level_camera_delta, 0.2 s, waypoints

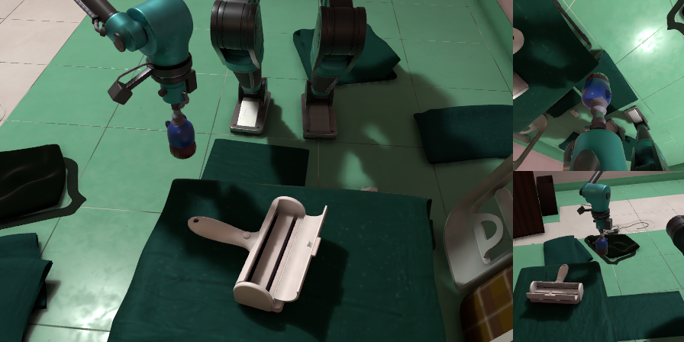R -130 502 629, 1 100 -1, -84 2 55, 0. Camera 844, 0 70 72, 100 -1 0

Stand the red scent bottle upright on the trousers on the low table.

R529486458500493500500
